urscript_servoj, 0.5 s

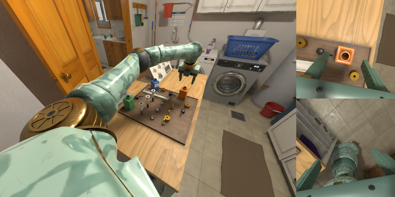R joints 128 32 -98 106 151 -110 108, 432 -115 260, 0 0 -100, 0 -100 0, 110. L joints 107 40 -100 55 113 -90 64, 678 405 164, 30 13 -95, 37 -93 -1, 70. Torso joints 303. Base. Head 55 39. Camera 130 70 489, 44 63 -63, 82 -57 0
servoj([2.2257, 0.5564, -1.7114, 1.8555, 2.6366, -1.9257, 1.8933]) # right
rq_move(0) # right
servoj([1.8730, 0.6980, -1.7415, 0.9532, 1.9667, -1.5714, 1.1158]) # left
rq_move(93) # left
set_torso([0.303])
set_base([0.000, 0.000, 0.0000])
set_head([0.9589, 0.6834])

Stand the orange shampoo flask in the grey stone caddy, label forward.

servoj([2.2250, 0.5566, -1.7114, 1.8547, 2.6369, -1.9258, 1.8924]) # right
servoj([1.8300, 0.6808, -1.7414, 0.9249, 1.9125, -1.5071, 1.1008]) # left
set_base([0.000, 0.000, -0.0002])
